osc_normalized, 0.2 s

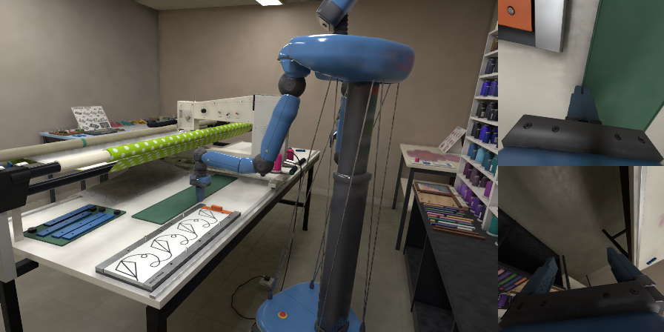R 335 -519 1064, 27 -33 -91, 96 20 21, 94. L 432 447 866, 0 1 -100, 87 50 0, 3. Base. Camera -846 1156 1422, 76 -60 -25, -61 -79 5

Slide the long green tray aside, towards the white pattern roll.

[0.000, 0.000, 0.000, 0.000, 0.000, 0.000, -1.00, 0.083, -0.160, -0.001, 0.000, 0.000, 0.000, 1.00, 0.000, 0.000, 0.000]
